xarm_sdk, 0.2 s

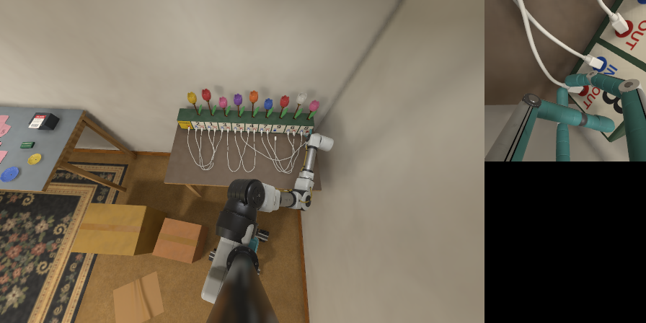R -258 -863 891, 17 -62 -77, 20 -74 64, 34, tips 0 54 154, 9 1 197, -8 0 197. Base. Head -72 66. Camera -14 -65 1992, 13 -38 -91, -95 -31 0
arm.set_servo_cartesian([-257.8, -862.5, 891.0, 140.3, -0.2, 14.9])
arm.set_gripper_position(167)
arm.move_thumb(0.0, 53.7, 154.5)
arm.move_index(9.0, 1.2, 197.1)
arm.move_middle(-8.1, 0.0, 196.9)
base.move(0.0, 0.0, 0.0)
head.move(-72.2, 65.9)

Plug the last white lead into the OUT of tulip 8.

arm.set_servo_cartesian([-259.4, -858.7, 891.3, 140.0, -0.2, 14.9])
arm.set_gripper_position(95)
arm.move_thumb(0.0, 52.9, 154.0)
arm.move_index(-2.5, 2.1, 193.7)
arm.move_middle(2.4, 1.2, 193.9)
base.move(0.0, -0.1, 0.0)
